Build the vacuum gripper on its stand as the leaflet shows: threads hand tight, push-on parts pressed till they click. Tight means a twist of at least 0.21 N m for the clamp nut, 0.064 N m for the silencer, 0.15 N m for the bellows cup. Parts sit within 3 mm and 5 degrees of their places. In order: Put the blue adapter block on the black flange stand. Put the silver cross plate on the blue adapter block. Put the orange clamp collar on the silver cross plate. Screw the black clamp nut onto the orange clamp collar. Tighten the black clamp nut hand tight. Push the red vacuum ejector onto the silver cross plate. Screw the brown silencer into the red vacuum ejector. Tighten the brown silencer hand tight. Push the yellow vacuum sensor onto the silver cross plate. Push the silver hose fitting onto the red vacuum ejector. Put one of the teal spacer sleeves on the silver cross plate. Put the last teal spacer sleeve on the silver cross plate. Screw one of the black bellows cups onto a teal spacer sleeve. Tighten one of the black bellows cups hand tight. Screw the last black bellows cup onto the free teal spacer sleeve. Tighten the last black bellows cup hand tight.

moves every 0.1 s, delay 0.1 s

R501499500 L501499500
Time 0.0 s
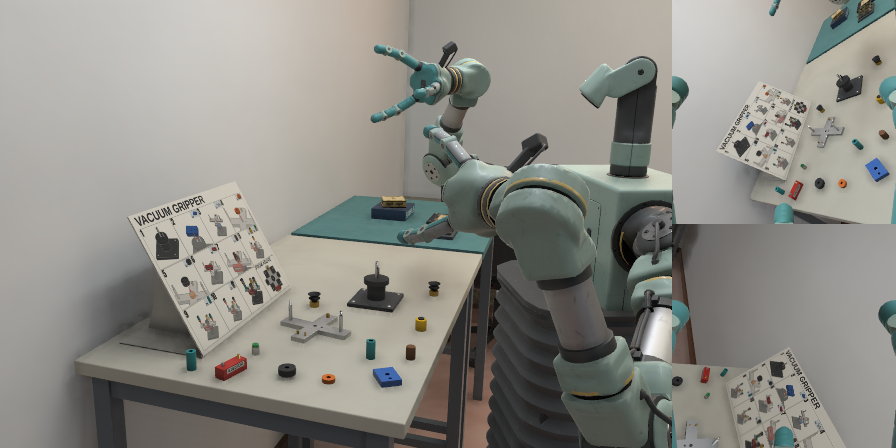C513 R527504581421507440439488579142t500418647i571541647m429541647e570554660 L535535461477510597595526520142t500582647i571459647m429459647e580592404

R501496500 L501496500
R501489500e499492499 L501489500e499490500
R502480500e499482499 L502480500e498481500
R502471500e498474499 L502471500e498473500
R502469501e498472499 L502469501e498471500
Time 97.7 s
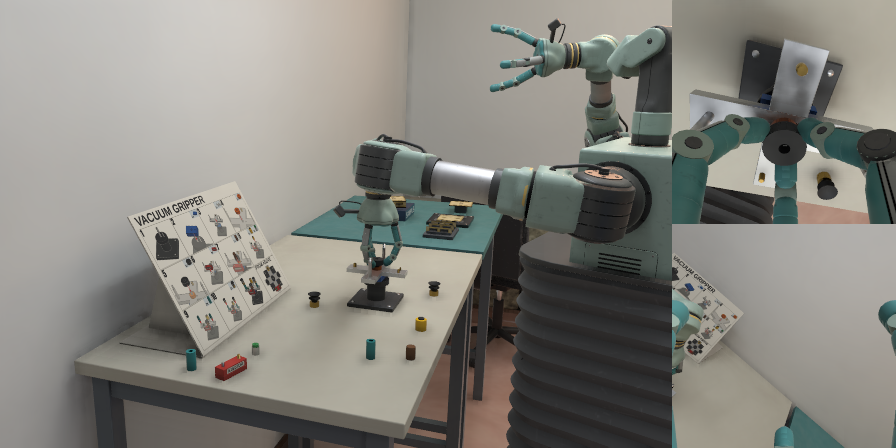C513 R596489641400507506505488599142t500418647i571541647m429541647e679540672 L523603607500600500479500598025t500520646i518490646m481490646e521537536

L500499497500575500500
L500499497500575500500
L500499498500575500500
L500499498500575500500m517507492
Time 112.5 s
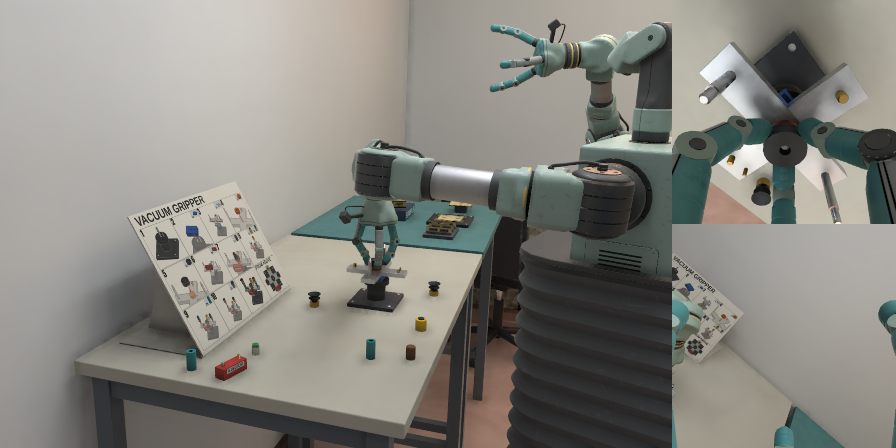C513 R596489641400507506505488599142t500418647i571541647m429541647e679540672 L523604606500600500412500547025t500520646i516490646m481489646e520541536

L500499499500541500500
L501499499500543500500t500484493i483513489m520511490
L501499499501540500500t500482491i483517487m524509488
L501499499501537500500t500480490i482521485m528508486
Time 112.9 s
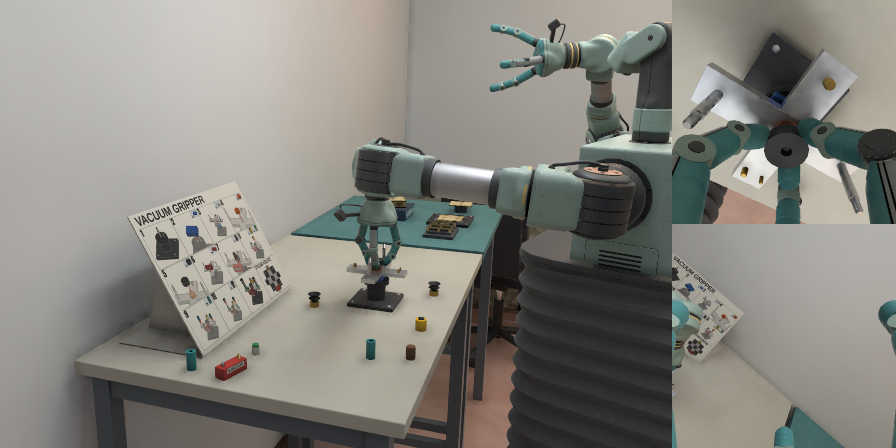C513 R595489641400507506505488599142t500418647i571541647m429541647e679540672 L523604606500600500434500575025t500520646i513487645m478493646e520539536

L502499499500530500500t500479489i483524484m530506485
L502499499500520500500t500480489i486526485m531503485
Li487528485m533501485
Li485522486m535500485
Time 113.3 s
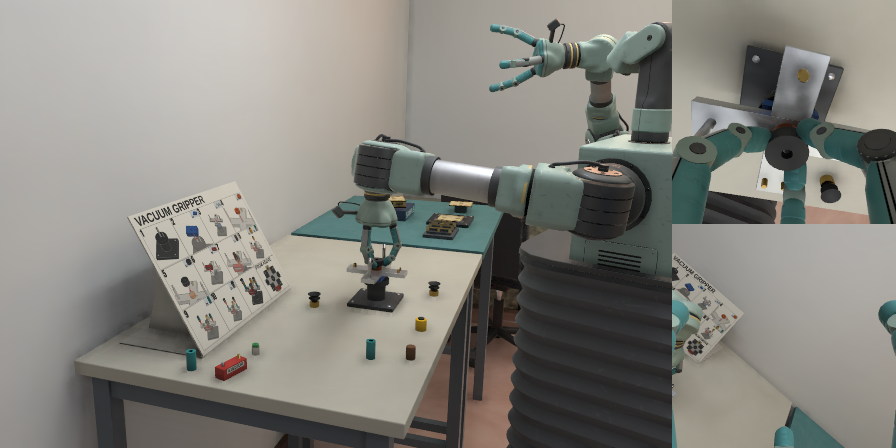C513 R595489641400507506505488599142t500418647i571541647m429541647e680540672 L522604606500600500463500593024t500519646i512489645m476497645e521537536

Lm535499484
hold
Lt500485493i485513490m529501488
Lt500495498i496506497m509501497
Lt500501500i501500500m499500500
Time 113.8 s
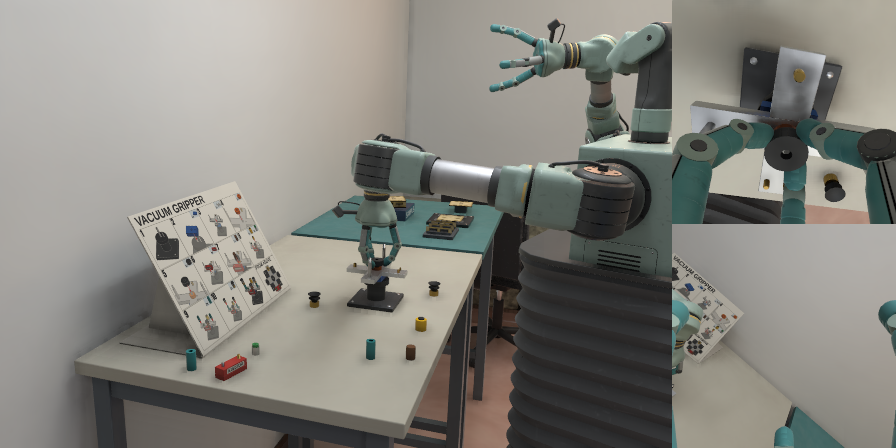C513 R595489641400507506505488599142t500418647i571541647m429541647e680540672 L522604607500600500465500594025t500520646i513490645m475497646e521537536

L504499498t500502500i502500500m498499500
Lt500502499i502500499m497497500
Lt500502499i501499499m497497500
Lm499499500
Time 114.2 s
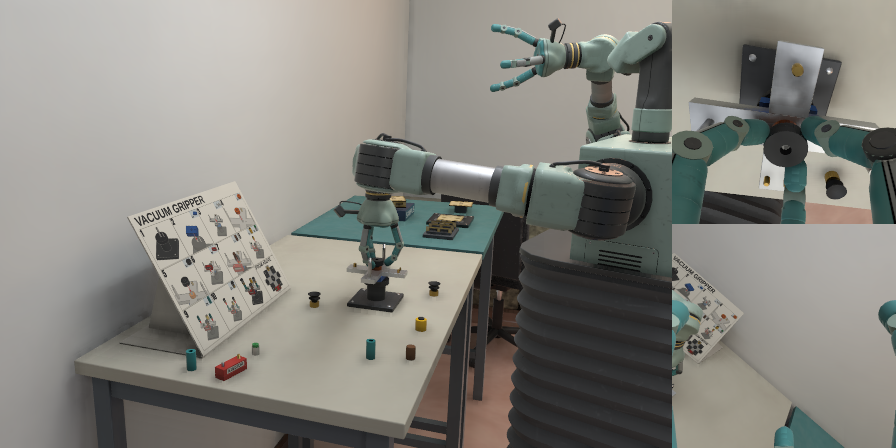C513 R596489641400507506505488599142t500418647i571541647m429541647e680540672 L523604606500600500466500594032t500524646i517489645m473495645e521537536

Lt500501500i500499500
L500498498
L500492498500499500500
L500485498500498500500
L498473496500496500500i503499500m500499500
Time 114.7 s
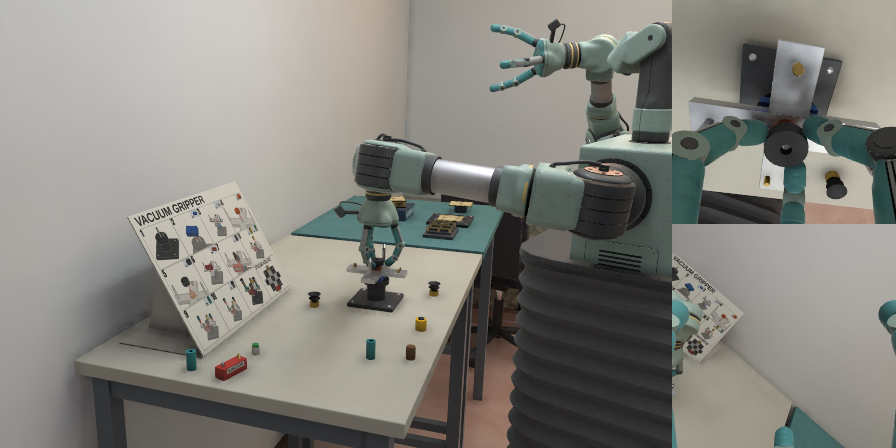C513 R596489641400507506505488599142t500418647i571541647m429541647e680540672 L523604606500600500466500594033t500524646i517488645m473495645e521537536

L495465492500492500500
L487464481500489500500i503499501m501497501
L479469470500487500500t500501501i503500501m502495501
L470480457500485500500t500502501i503500501m503494501
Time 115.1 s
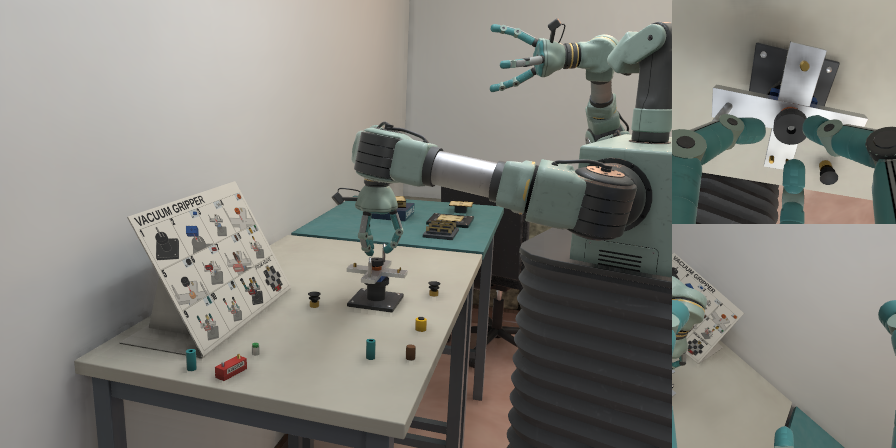C513 R596489641400507506505488599142t500418647i571541647m429541647e679540672 L521593603500600500458500591035t500525646i520487645m474493646e520530531

L463490449500483500500
L459499444500481500500m501497500
L458506443500481500500t500501500m501498500
L458510443500481500500
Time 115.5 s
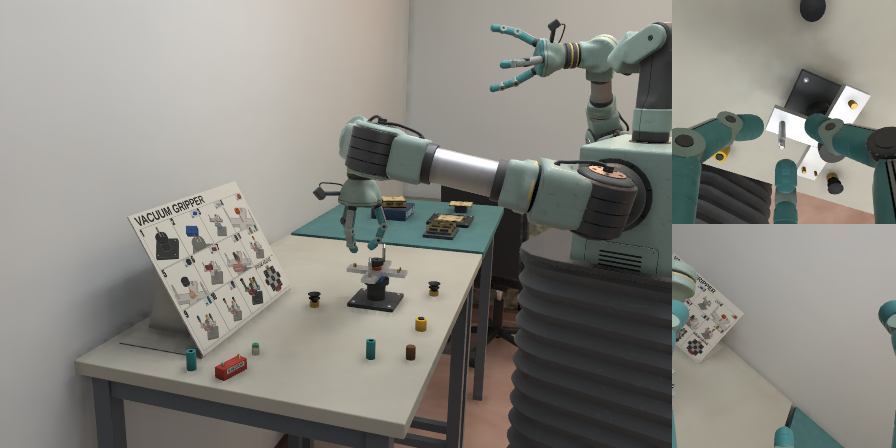C513 R595489641400507506505488599142t500418647i571541647m429541647e679540672 L510590590500600500443500582037t500526646i522487646m476488647e516529519

L458513443500481500500
L458514443500481500500
L458515443500481500500
L458515444500482500500
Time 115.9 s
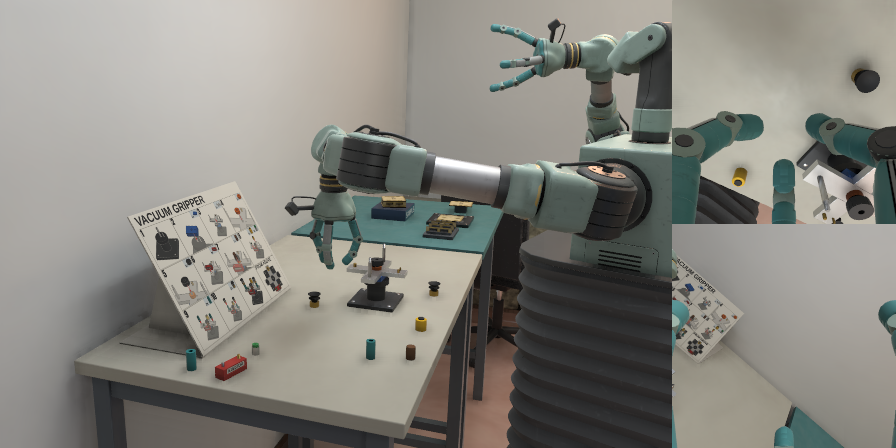C513 R595489641400507506505488599142t500418647i571541647m429541647e680540672 L494594569500600500425500566037t500527646i522487646m477486647e512533499

L458515444500481500500
L458515444500481500500
L458515444499481500500
L459515444499481500500
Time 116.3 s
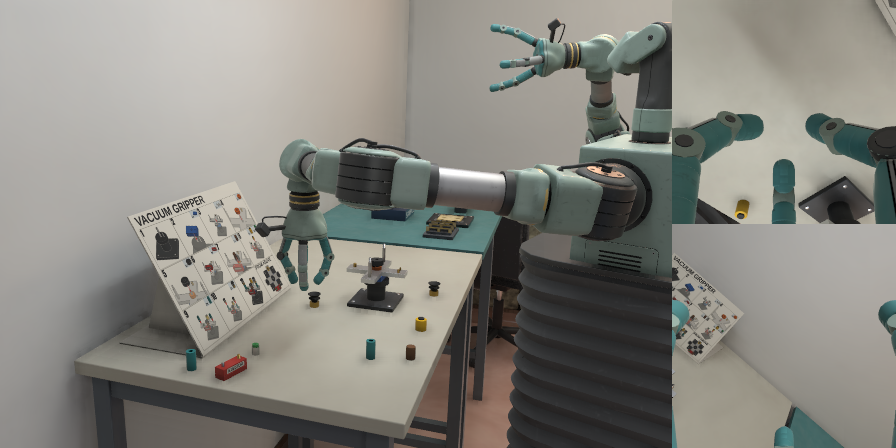C513 R595489641400507506505488599142t500418647i571541647m429541647e680540672 L480600551500600501412500548037t500527646i522487646m477486647e512536487

L459515444499481500500
L459515444500481501500
L459515445500482501500
L462517448500483501500
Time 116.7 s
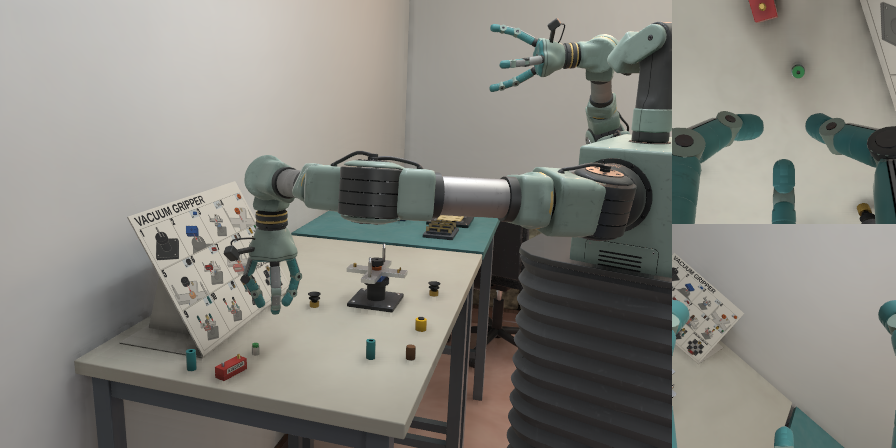C513 R595489641400507506505488599142t500418647i571541647m429541647e680540672 L468605536501600500405501531037t500527646i522487646m477486647e512539481

L467519454500484501500
L477521467500488501500
L487521481500492501500
L496515492
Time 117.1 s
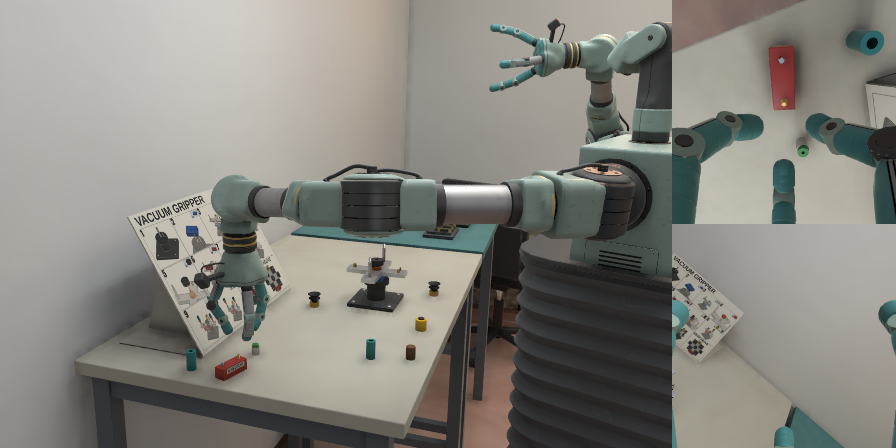C513 R595489640400507506505488599142t500418647i571541647m429541647e679540672 L455612519500600500401500512037t500527646i522487646m477486647e513545479

hold
hold
hold
hold
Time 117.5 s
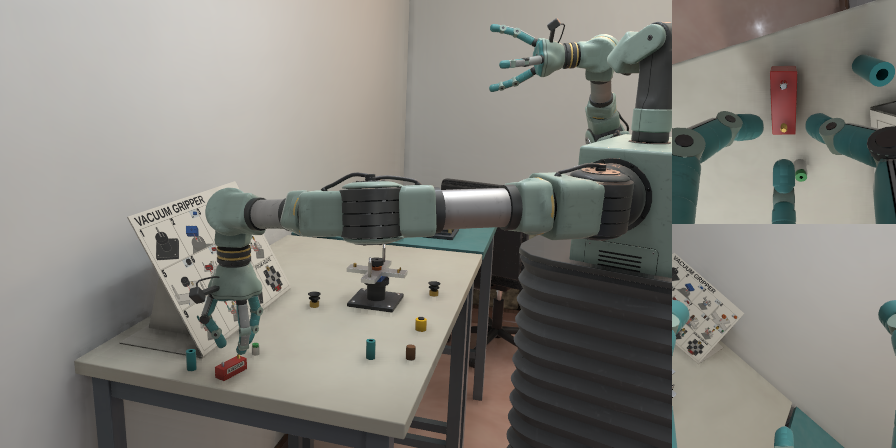C513 R595489641400507506505488599142t500418647i571541647m429541647e679540672 L454615518500600500400500510037t500527646i522487646m477486647e513546479

L501499500
L501500500t500502500i503499500m498499500
L502506501
L503513502500499500500
L503520502
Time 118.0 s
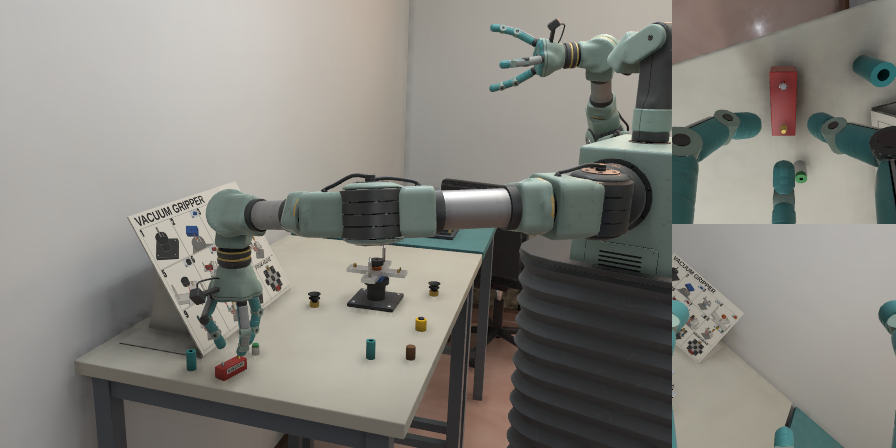C513 R595489641400507506505488599142t500418647i571541647m429541647e679540672 L454616518500600500400500510041t500529646i525486646m475486647e513546479

L502522501
L501519500
L501514499
L501508499
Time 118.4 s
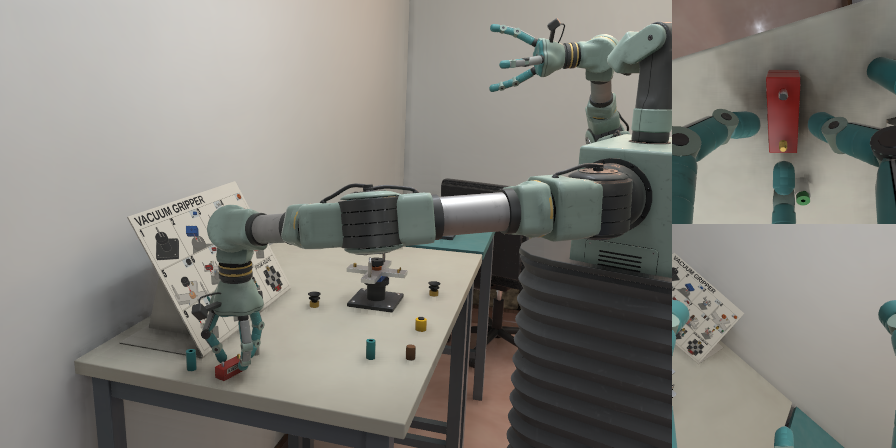C513 R595489641400507506505488599142t500418647i571541647m429541647e679540672 L454624519500600500400500509042t500529646i525486646m475485647e512550480

L502503500500500500500
hold
hold
hold
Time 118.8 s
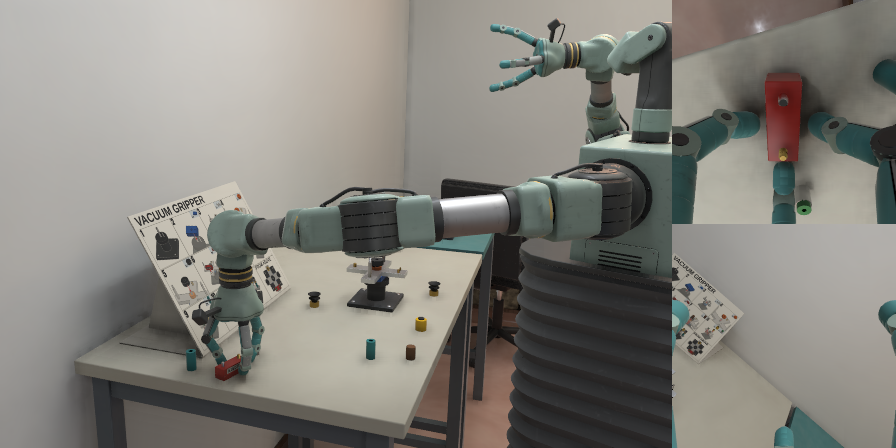C513 R595489641400507506505488599142t500418647i571541647m429541647e679540672 L455625519500600500400500509042t500529646i525486646m475485647e512551481

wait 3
L502498500
hold
L502498500
hold
hold
Lt500495500i496502500m504503500
hold
Lt500495500m504502500
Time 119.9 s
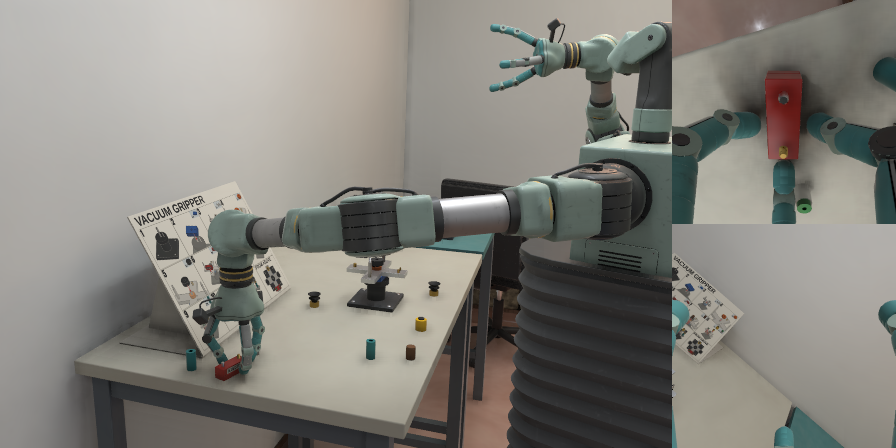C513 R595489641400507506505488599142t500418647i571541647m429541647e679540672 L455625519500600500400500509038t500526646i524487646m476487647e512551481

Lt500495500i496502500m505502500
Lt500495500m505502500
Lt500495500i497502500m504503500
Lt500495500i496502500m504503500
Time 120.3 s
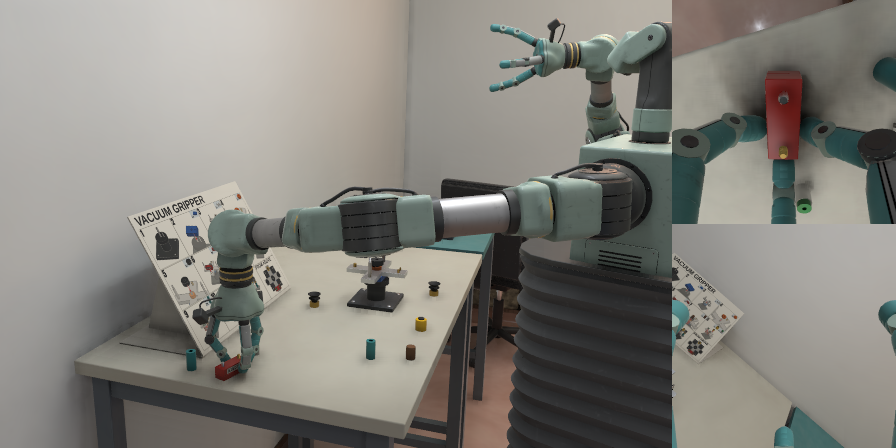C513 R595489641400507506505488599142t500418647i571541647m429541647e679540672 L455625519500600500400500509026t500520647i519489646m482490647e512551481

Lt500501500i501500500m504503500
Lt500501500m505502500
Li501500500m505503500
Lm505503500
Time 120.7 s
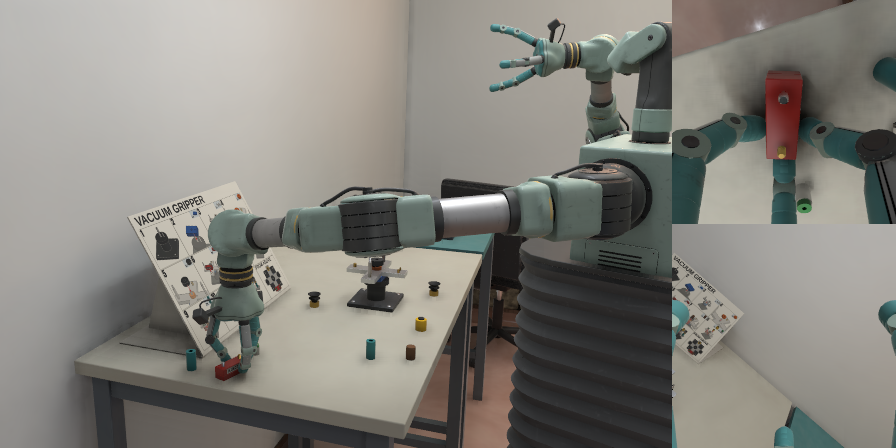C513 R595489641400507506505488599142t500418647i571541647m429541647e679540672 L455625519500600500400500509023t500520647i520489646m487492647e512551481

Lt500497499i497501499m503502498
Lt500495498i494503498m504502497
Li495502498
Li496503498
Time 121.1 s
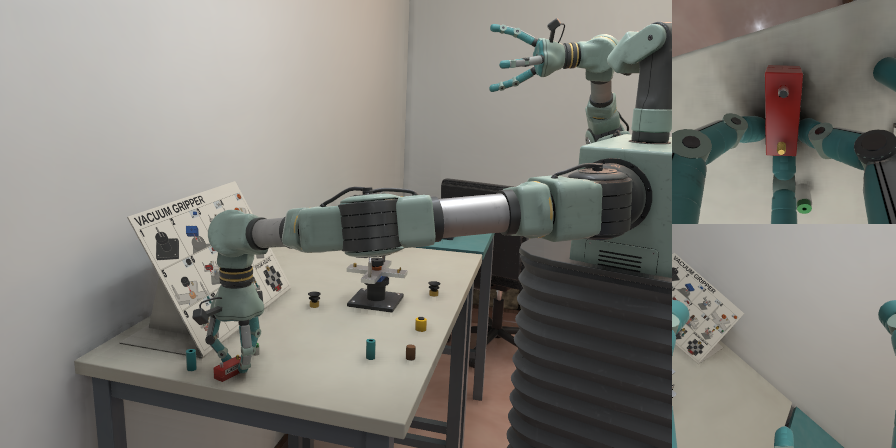C513 R595489641400507506505488599142t500418647i571541647m429541647e680540672 L455625519500600500400500509019t500518646i519489646m490494646e512551481

Lt500496499i495504498m504502498
L502495500t500496498
L502489500m505503497
L506482503500499500500t500495498i494504497
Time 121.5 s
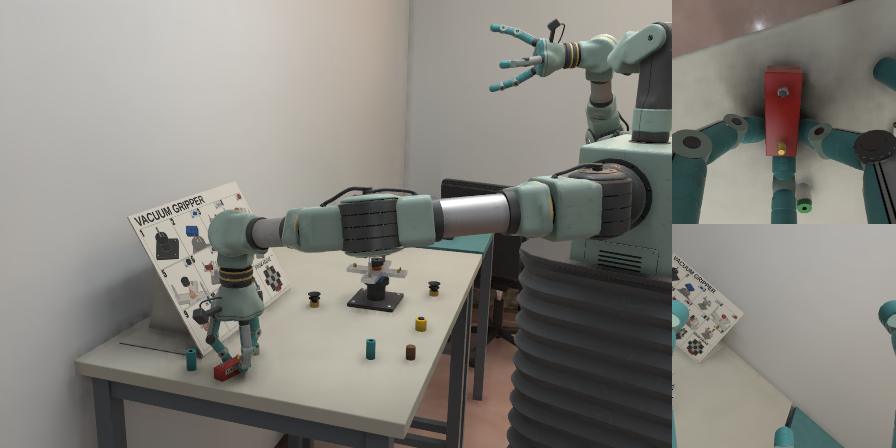C513 R595489641400507506505488599142t500418647i571541647m429541647e679540672 L455625519500600500400500509018t500518646i519489646m490494646e512551480

L514476508500498500500
L527474517500497500500m504502498
L540474527500497500500
L550476535500496500500i493505497
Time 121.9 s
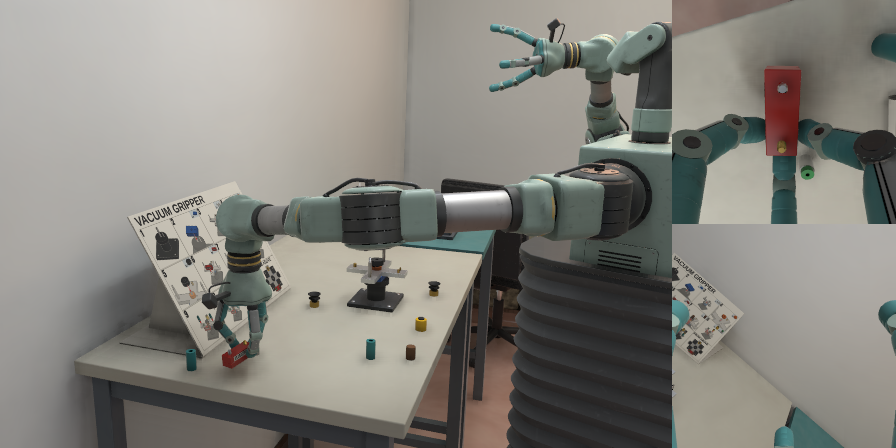C513 R595489640400507506505488599142t500418647i571541647m429541647e679540672 L460618523500600500400500507018t500518646i518489646m490495645e513547478

L554478538500496500500t500494497i492505496m505503497
L556479540500496499500m506503497
L556479540500496499500
L556479541500496499500i492506496
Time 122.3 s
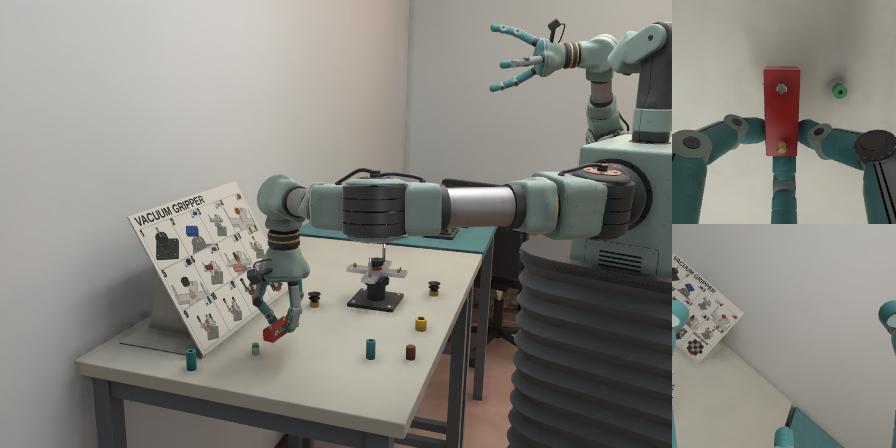C513 R595489641400507506505488599142t500418647i571541647m429541647e680540672 L479610537500600500400500502017t500518646i518489646m490495645e513543475

L555479542500496500500
L553479544500496500500
L551478545500495500500
L549478548500495499500
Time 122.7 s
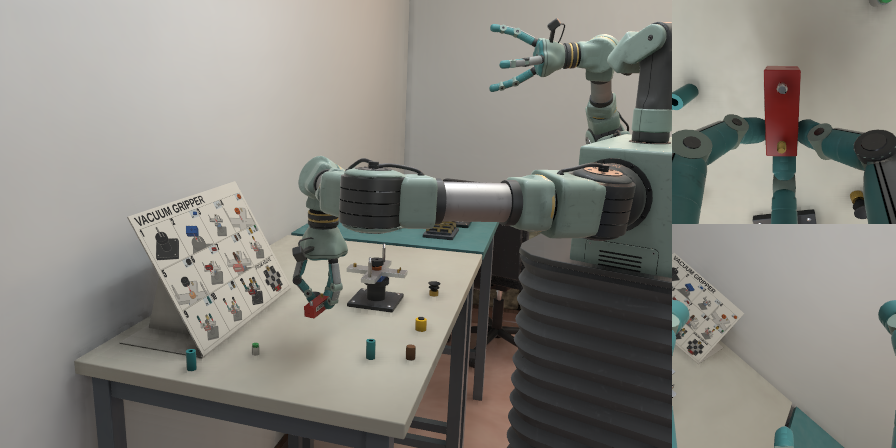C513 R595489641400507506505488599142t500418647i571541647m429541647e679540672 L497604551499600500400499497017t500518646i518489646m490495645e512541482

L548479549500496499500
L546479551500496499500
L544479552500496500500t500494497m505502498
L542479554500496500500
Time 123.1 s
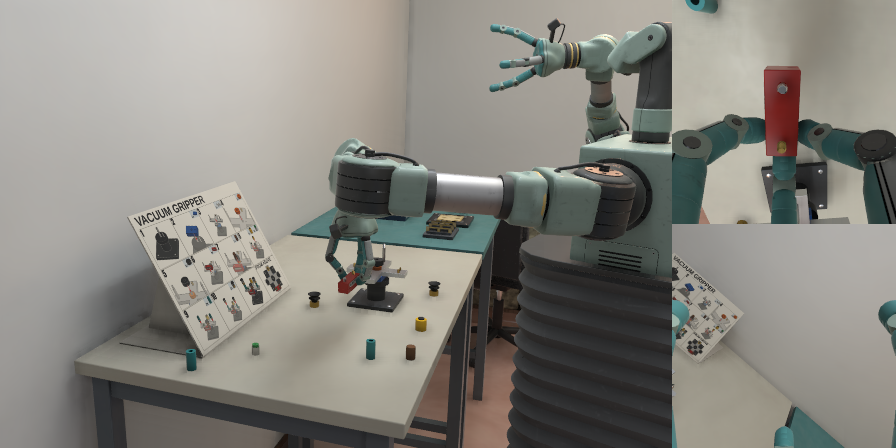C513 R595489641400507506505488599142t500418647i571541647m429541647e679540672 L512597568500600500400500492017t500518646i518489646m490495645e511538497

L539479555500496500500
L538481556500496500500
L537482557501495500500
L537488558501496500500
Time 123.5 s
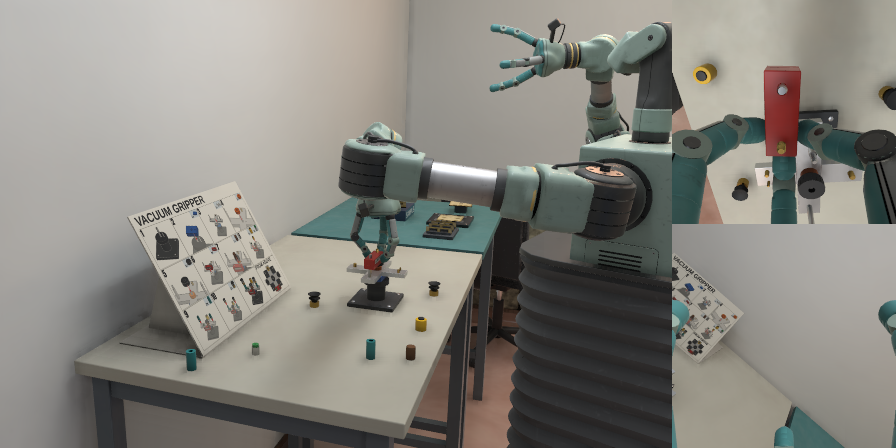C513 R595489641400507506505488599142t500418647i571541647m429541647e679540672 L523592584500600499401500488017t500518646i518489646m490495645e513535512

L536495557501496500500
L532506551501496500500
L526519540500496500500
L517527526
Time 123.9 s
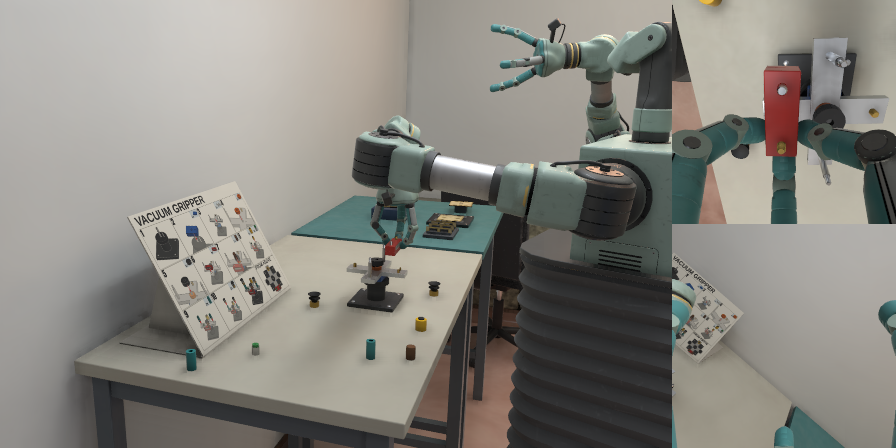C513 R596489641400507506505488599142t500418647i571541647m429541647e680540672 L535591603500600500402500483017t500518646i518489646m490495645e519534532

L509530513501498500500
L504524505501499500500
L501514500
hold
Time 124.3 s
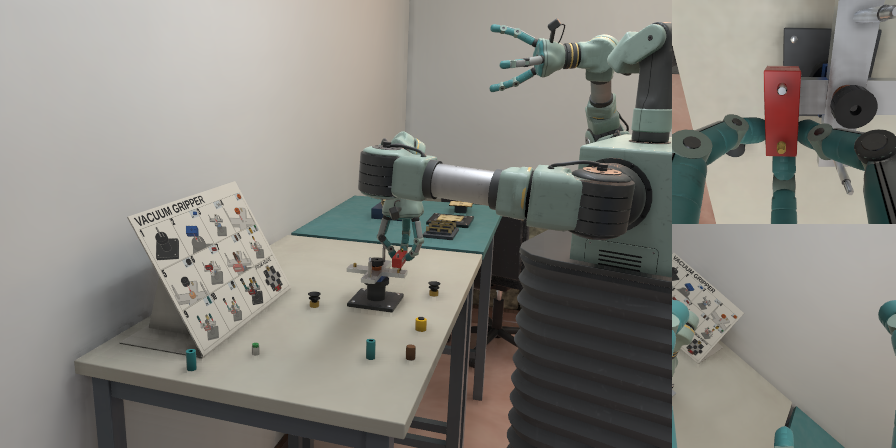C513 R595489641400507506505488599142t500418647i571541647m429541647e679540672 L538600608500600500402500480017t500518646i518489646m490495645e522540539

hold
hold
hold
hold
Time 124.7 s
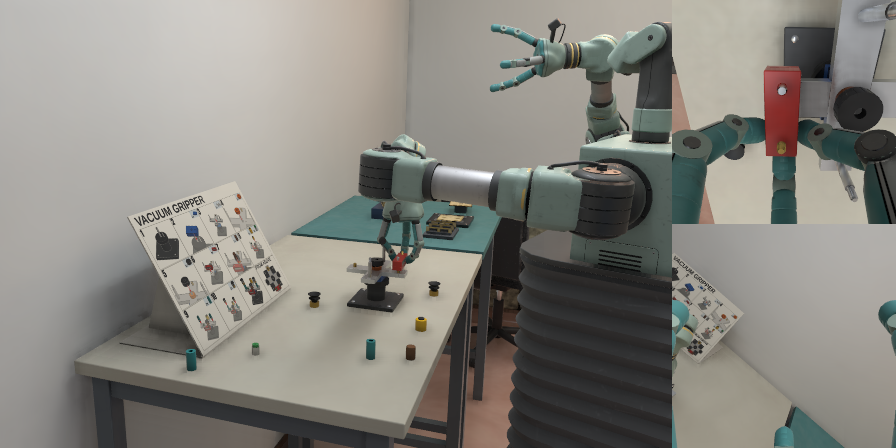C513 R596489641400507506505488599142t500418647i571541647m429541647e679540672 L538601608500600500402500480017t500518646i518489646m490495645e522542539

hold
L500499498
L499499497
Li492507496m504502498
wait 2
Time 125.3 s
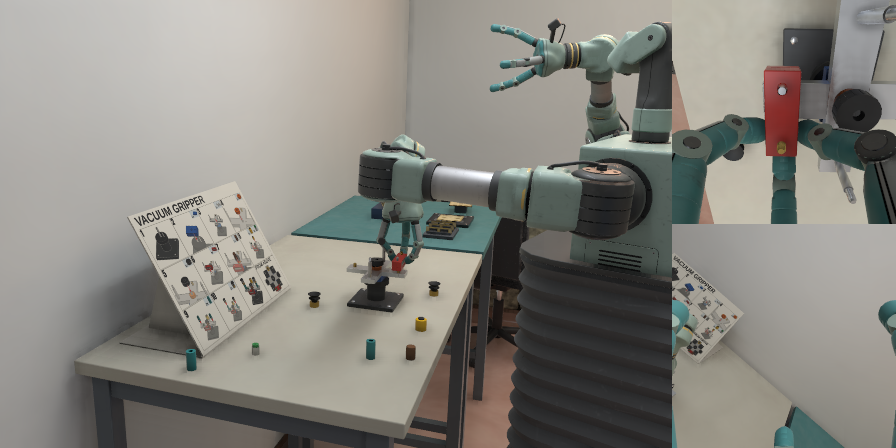C513 R596489641400507506505488599142t500418647i571541647m429541647e679540672 L538601608500600500402500480017t500518646i518489646m490495645e522542539

hold
L501499500499500500500
L501500501
L501501501498499500500
L501502500498499501500
